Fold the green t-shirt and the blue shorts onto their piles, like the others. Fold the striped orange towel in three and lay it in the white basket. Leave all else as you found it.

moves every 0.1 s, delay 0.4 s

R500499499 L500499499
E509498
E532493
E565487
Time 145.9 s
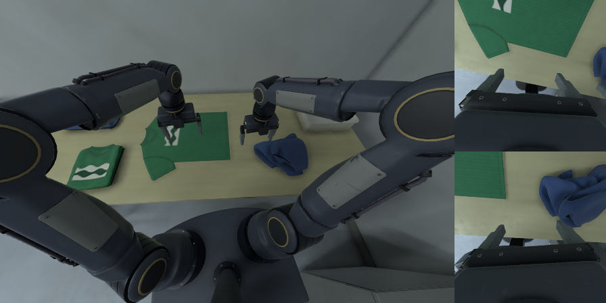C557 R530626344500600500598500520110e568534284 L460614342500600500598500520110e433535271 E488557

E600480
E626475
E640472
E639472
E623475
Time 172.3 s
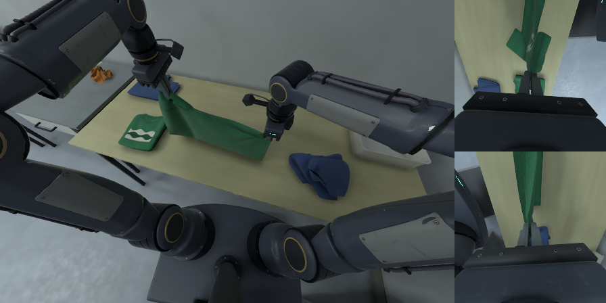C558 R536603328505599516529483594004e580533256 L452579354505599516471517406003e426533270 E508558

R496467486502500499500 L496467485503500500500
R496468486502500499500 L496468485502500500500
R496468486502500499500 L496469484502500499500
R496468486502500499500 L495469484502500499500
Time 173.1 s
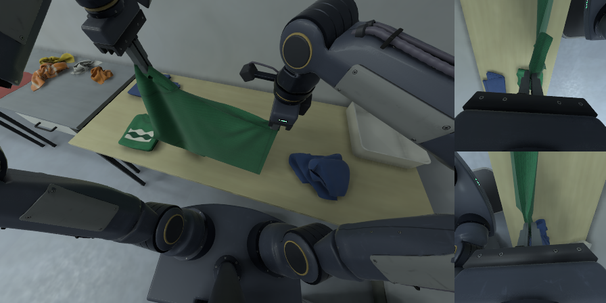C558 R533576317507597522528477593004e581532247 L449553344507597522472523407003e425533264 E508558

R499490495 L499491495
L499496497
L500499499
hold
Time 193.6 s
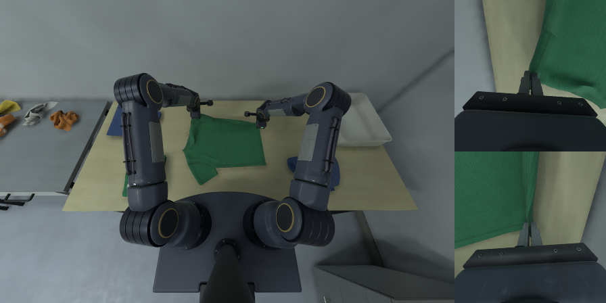C563 R549692399500593538500462593004e572579329 L458678404500592540500540408003e443569327 E500562

R499502494505500500500 L502505473504500501500
R500504493504500500500 L501509475504500500500
R500509491504500500500e429502502 L501513475503500500500
R500504495505500500500e414511499 L501514475503500500500
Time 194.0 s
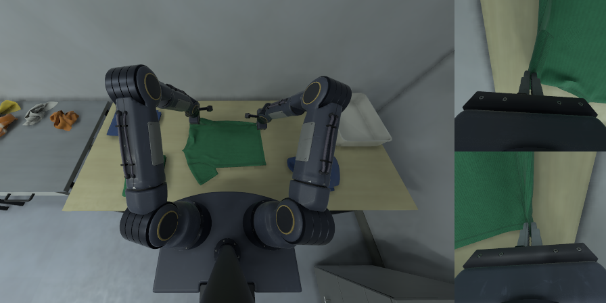C563 R549691397500589545500455589004e564574328 L459676393500590544500544410003e449561321 E500562

R501499499506500499500e430515496 L501515476503500500500
R502500499505500499500 L502515478503500500500
R503505498504501499500 L502517479503500501500
R502507498504500500500 L502519480
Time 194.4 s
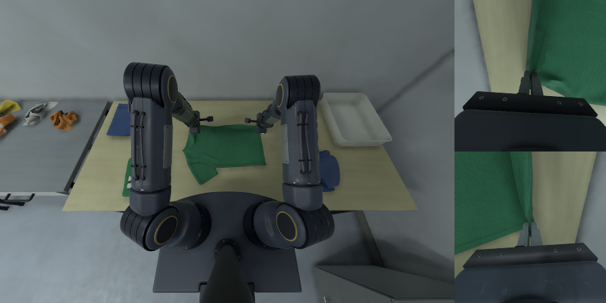C563 R549693394499587550500450587004e538574328 L459681383500588548500548412003e462560320 E500562

R501507498503500500500 L501521482502500500500
R501507498503500500500 L501522484
R500506498 L501519487502500500500
R500505498502500500500 L501513491
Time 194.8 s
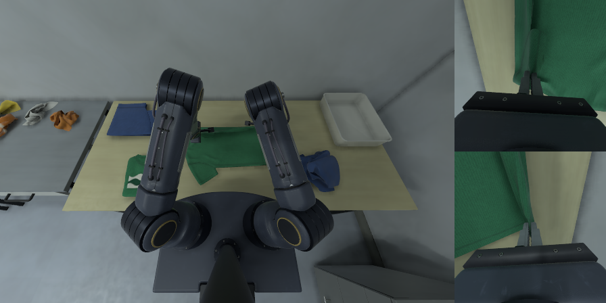C563 R549695394500584555500445584004e524580327 L460689374500586551500551414003e477566320 E500562

L500506495
hold
hold
hold
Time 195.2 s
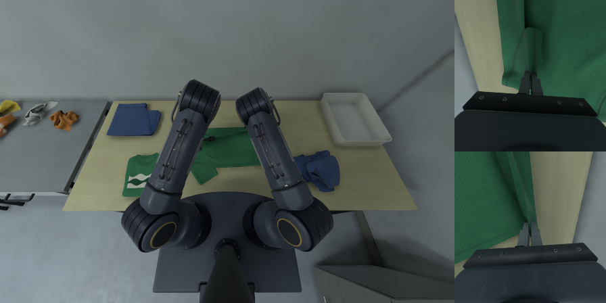C563 R549698394500582557500443582004e520584327 L460697369500585553500553415003e484574321 E500562

hold
R500499498500500500532 L500499499500500500533
R500498497 L500499498
R500498496 L500498496
R500498496 L500498495
R500498495 L500498495
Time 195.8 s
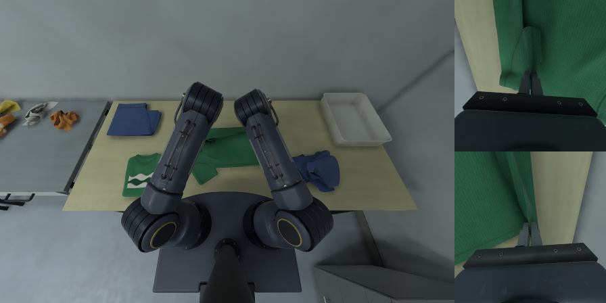C563 R549698393500582558500442582004e519585327 L460697369500585553500553415003e485575322 E500562

R500497495 L500497496
R500497495 L501497496
R500496494 L501496494
R500493490 L500494490
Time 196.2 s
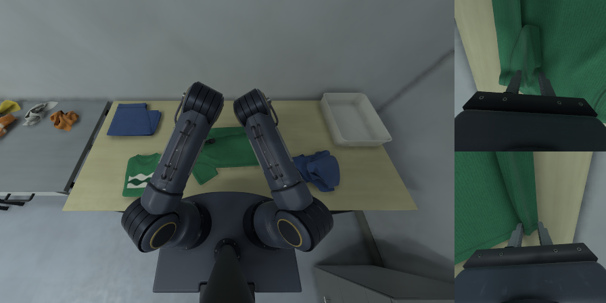C563 R549697392500582558500442582036e519584327 L460697368500585553500553415036e485574321 E500562

R500489486 L500489485
R500481481e492484489 L500481481e496480490
R500476479e492479486 L500476478
R499482484 L500482485
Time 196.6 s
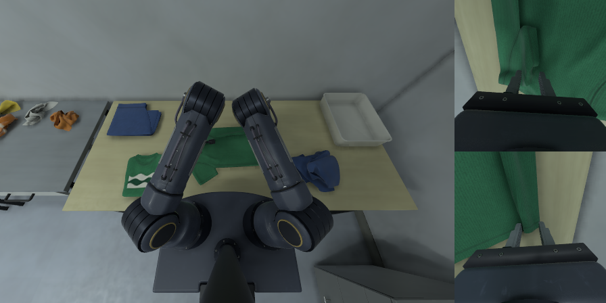C563 R549696389500582558500442582036e517583326 L460695365500585553500553415036e486573320 E500562

L500493494
R500499500
hold
R500499499
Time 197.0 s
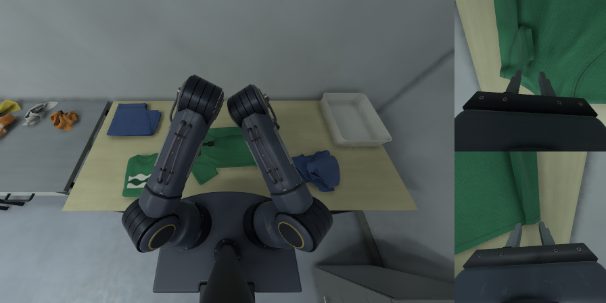C563 R549688383500582558500442582036e514575321 L460687358500585553500553415036e485564315 E500562

hold
hold
L499500499
hold
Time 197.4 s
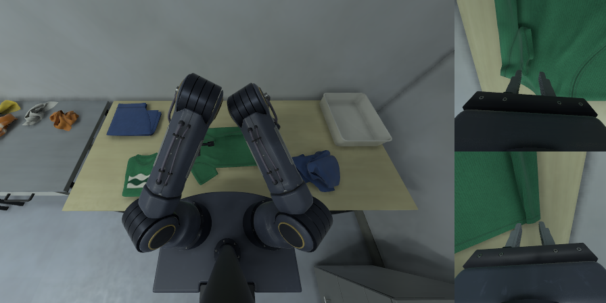C563 R549688382500582558500442582036e514575321 L460687358500585553500553415036e485564315 E500562

hold
hold
R501496492496500500500 L501497493497500500500
R501494484492500500500 L502495486494500500500
R502493474488500500500 L504493478490500500500
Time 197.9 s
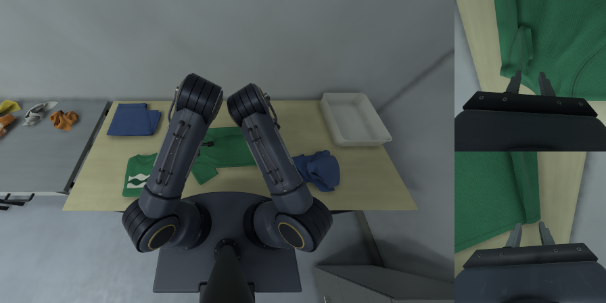C563 R549688382500582558500442582036e514575321 L460687358500585553500553415036e485564315 E500562

R502494466484500500500 L505493472487500500500
R502494470485500500500e564465496 L504495473487500500500
R502494479489500500500e534480495 L503497478489500499500
R501497481491500500500e493495495 L503499482491500499500
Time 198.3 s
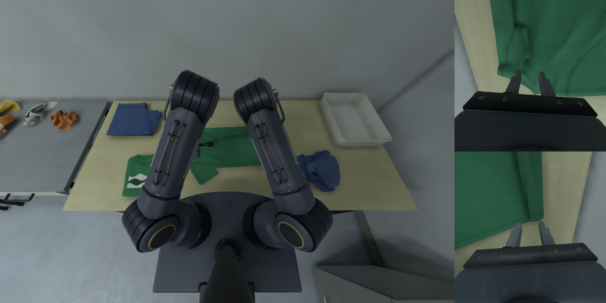C563 R550686376500587549500451587036e522567320 L461686353500589546500546411036e481559313 E500562

R501499475489500500500e469503494 L502499478491500500500
R502500469487499499500 L503499470489500500500
R503502464486499499500 L504502462487499500500
R502505462487498500500 L505506459488498500500
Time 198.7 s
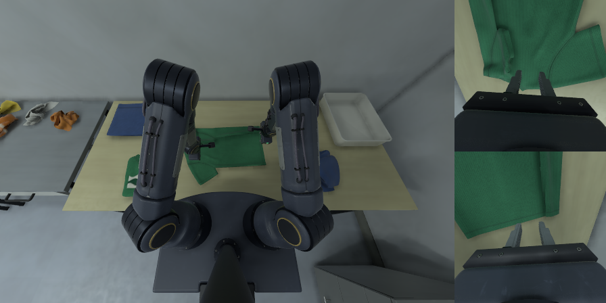C563 R550684367500594533500467594036e535558317 L462685344500595531500531405036e471552311 E500562

R503509464488498500500 L504510459489497500500
R503513467489498500500 L503513459490498499500
R501514471491498500500 L502514463491498499500
R500512478494498500500 L502511471493498500500
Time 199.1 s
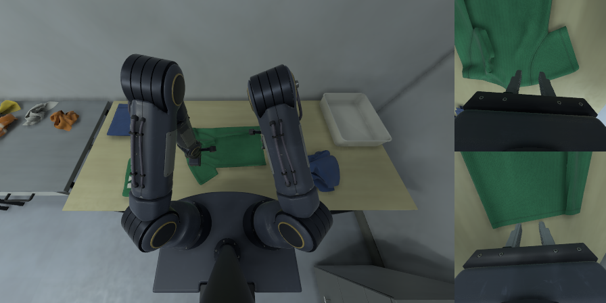C563 R551685353500599515498485599036e524560315 L464686329500599515502515401036e466550310 E500562

R501508485496499500500 L501508481495499500500
R501504493 L501503491
hold
hold
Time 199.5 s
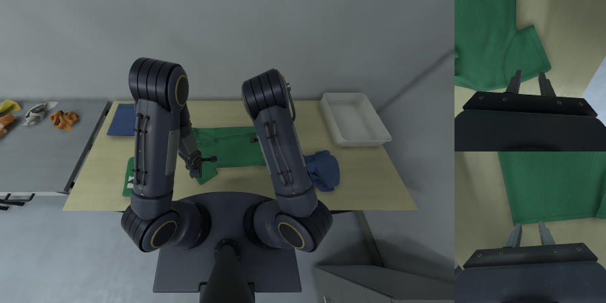C563 R552691341500600502495498600036e522563317 L465691315500600502505502400036e468554314 E500562

hold
R500502500 L500503499
R500507500 L500508499
R500512499 L501512499
R500515499 L502515499
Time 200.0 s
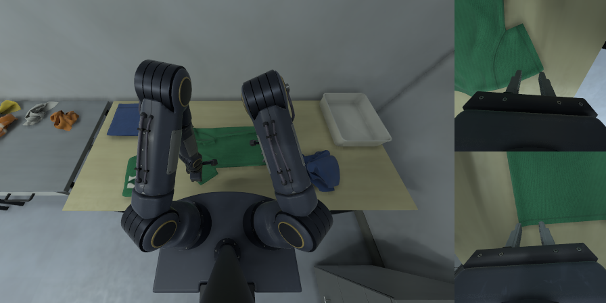C563 R552692339500600500495500600036e522564318 L465692312500600500505500400036e468555315 E500562

R499516498 L502517499
R499516498 L501517499
R499513499 L501513498
R500510499 L501509498
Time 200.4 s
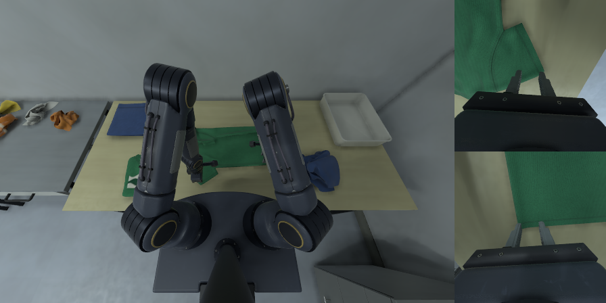C563 R552697340500600500495500600036e524567321 L465697312500600500505500400036e471560318 E500562

R500505499
L500501499
hold
hold
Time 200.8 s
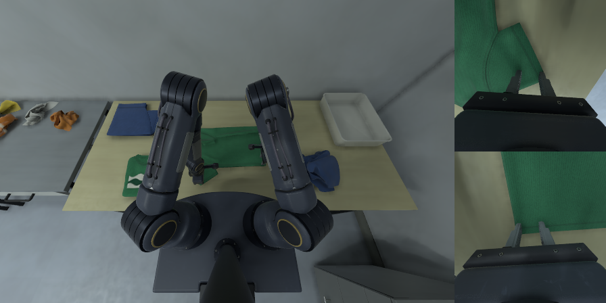C563 R552703339500600500495500600036e526571324 L466703312500600500505500400036e476567321 E500562

R500501499500500500493 L500502499500500500493
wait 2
R500501499500500500504
R500501499500500500508
hold
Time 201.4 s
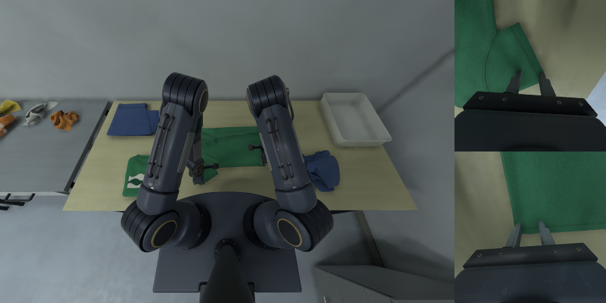C563 R552703340500600501495499600036e526572324 L466703312500600500505500400036e475567322 E500562

R500501499500500500492 L500502500500500500492
hold
hold
hold
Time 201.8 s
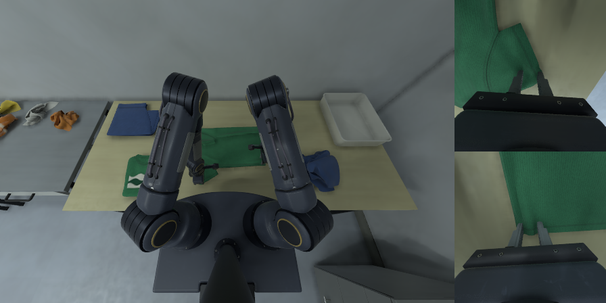C563 R552703340500600501495499600029e526572324 L466703312500600500505500400029e475567322 E500562

R500501499500500500493 L500502500501500500493
hold
L500502499500500500497
hold
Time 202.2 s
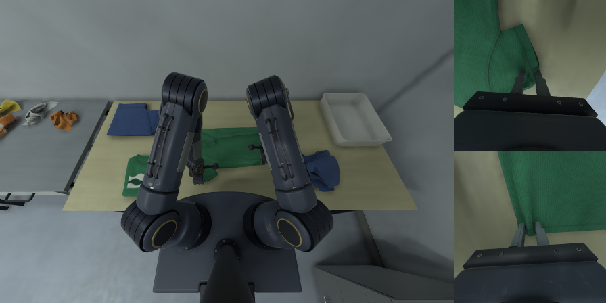C563 R552703340500600501495499600021e526572324 L466703312500600500505500400022e475567322 E500562

R500501499500500500494 L500502499500500500496
hold
R500501499500500500495 L500502499500500500495
hold
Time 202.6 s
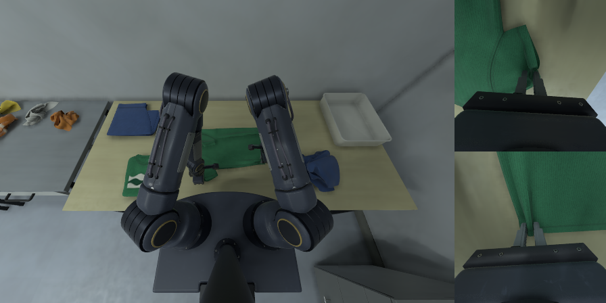C563 R552703340500600501495499600014e526572324 L466703312500600500505500400013e475567322 E500562

hold
hold
hold
hold
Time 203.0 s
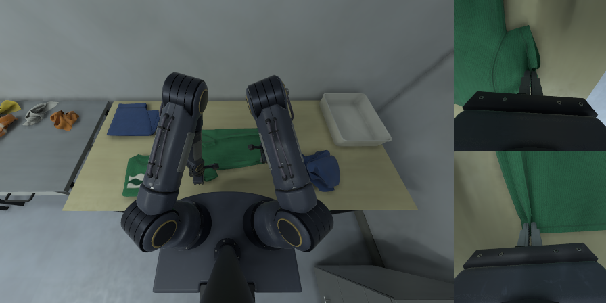C563 R552703340500600501495499600003e526572324 L466703312500600500505500400002e475567322 E500562

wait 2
R500500499499500500500 L500496501
R500498499498500500500 L500489503
R500495500497500500500 L499481506
R500492502497500500500 L499474509
R500490503497500500500 L499472513
R500490504496500500500 L499473515
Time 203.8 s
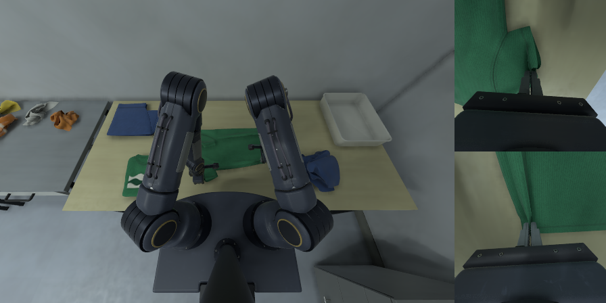C563 R552702340500600499495501600003e525572324 L466701313500600500505500400002e474565320 E500562

R500491504496500500500 L499475518
R500491505495500500500 L499476519499500500500
R500492505494500500500 L499478520497500500500
R500492505493500500500 L499480521496500500500
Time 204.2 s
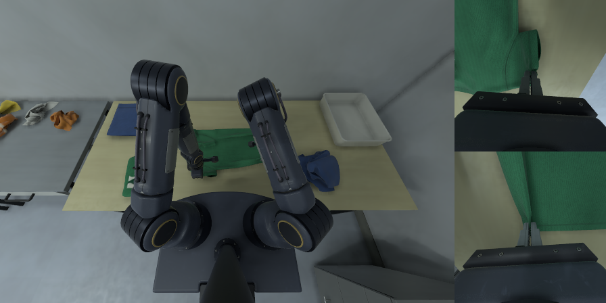C563 R552699341500600494495506600003e520572322 L466690318500600500505500400002e463553314 E500562

R500492505492500500500 L499481524496500500500
R500492505492500500500 L499483524496500500500
R500492506493500500500 L499486525495500500500
R500493507493500500500 L499487526495500500500
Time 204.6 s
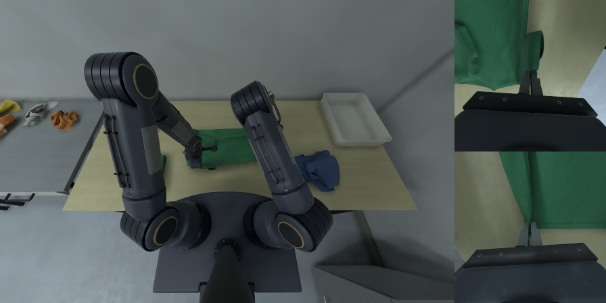C563 R552696343500599486495514599003e516575321 L465681327500600496505496400002e449548310 E500562

R500496507492500500500 L499491527495500500500
R500497507492500500500 L499495528495500500500
R500499507492500500500 L499500528494500500500
R500499507491500500500 L498503527494500500500
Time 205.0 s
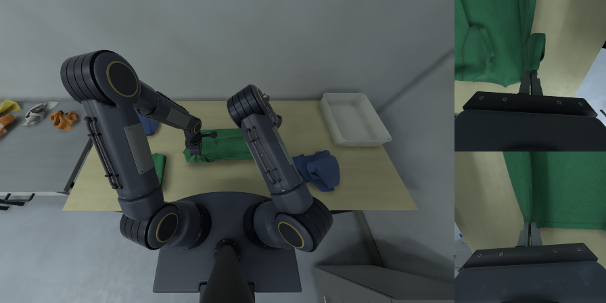C563 R552692346500597475495525597003e515578322 L465674338500599489505489401002e442549310 E500562

R500501507491500500500 L499506527493500500500
R501501507492500500500 L499508527493500500500
R500502507492500500500 L499511526493500500500
R500502507491500500500 L499512525493500500500
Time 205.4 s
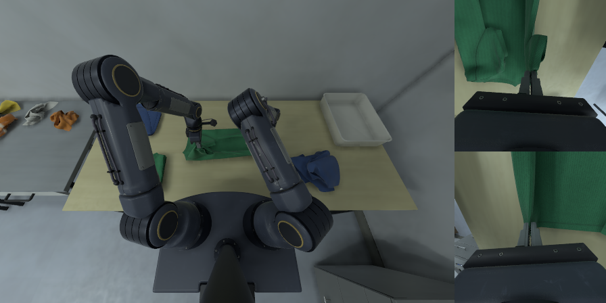C563 R551692349500593463495537593003e516584325 L464674350500598481505481402002e441555317 E500562

R500503506491500500500 L499514524493500500500
R500503506491500500500 L499515523493500500500
R500504505491500500500 L499518521493500500500
R500506505491500500500 L499520519493500500500
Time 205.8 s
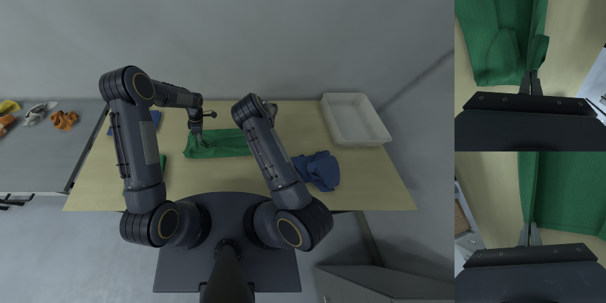C563 R551693353500588452495548588003e519592329 L464678361500596470505470405002e442568326 E500562

R500507504492500501500 L499523517493500500500
R500507503492500500500 L499524515494500500500
R500506502494500500500 L499521510496500500500
R499504500495500500500 L500515505497500500500
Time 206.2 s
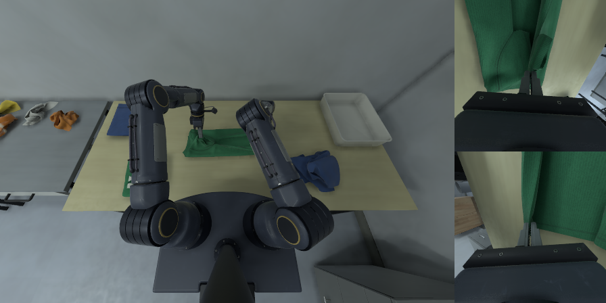C563 R551694355500581441495559581003e524601333 L463685370500592460505460408002e445584333 E500562

L500507501
R500500499 L500502499
hold
hold
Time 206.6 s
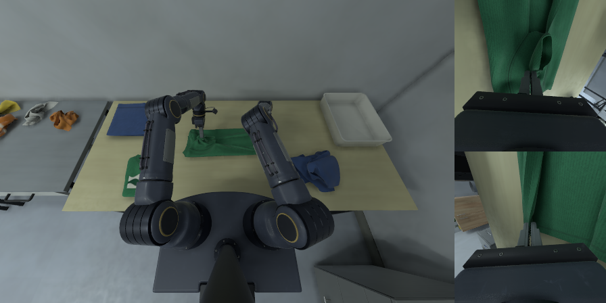C563 R551697357500575434495566575003e528609334 L463694375500589454505454412002e448600337 E500562

hold
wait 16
R500499499500500500521 L500499499500500500522
R500498500 L500499500
hold
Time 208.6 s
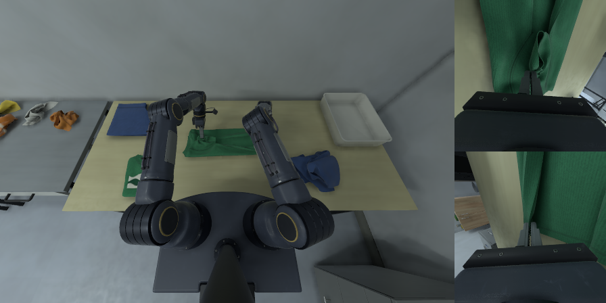C563 R551697357500574433495567574003e528609335 L463695375500588453505453412002e448601337 E500562

R500498501 L500500500
R500498502 L500499501
R500498503 L500498504
R500499506 L500498507503500500500
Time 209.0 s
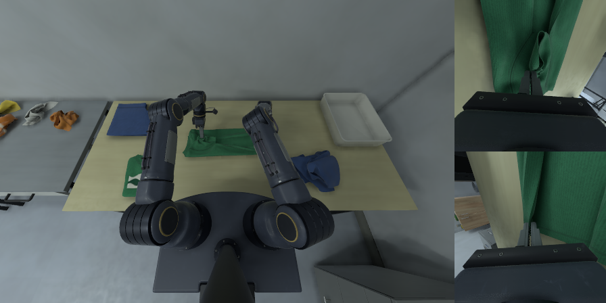C563 R551697357500574433495567574003e529609335 L463695376500588453505453412002e448602337 E500562

R500499509 L500499511506500500500
R501498513 L500497515509500500500
R501496514501500500500 L500497517511500500500
R500494515506500500500 L500493517513500500500
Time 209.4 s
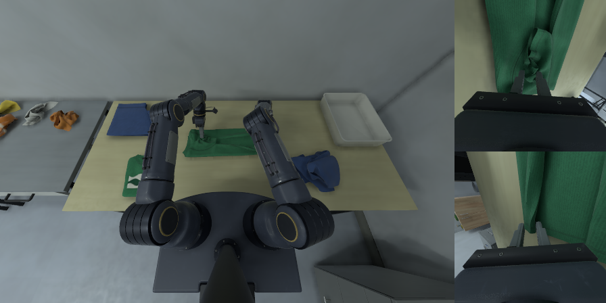C563 R551697359500574433495567574024e530611335 L463695378500589454505454411024e449603337 E500562

R499490515512500500500 L499488517515500500500
R499480513516500500500 L495478513516500500500
R500470510518500500500 L490469509517500500500
R500463505519500500500 L483462505517500500500
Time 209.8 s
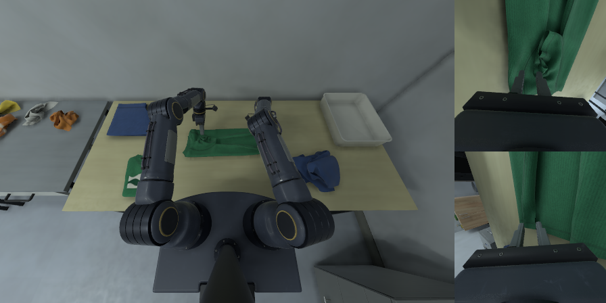C563 R551696365500576435495565576024e534613336 L463694385500595468505468405024e448598337 E500562

R500463502519500500500 L480461502516500500500
R500476500512500500500 L486474500510500500500
R500491499
hold
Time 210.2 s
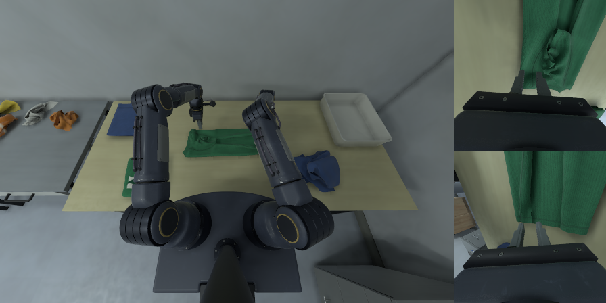C563 R551685370500590456495544590024e525594332 L459682390500600492505492400024e443579331 E500562

L501500499
hold
R499499499501499501500
R496501502502498502500
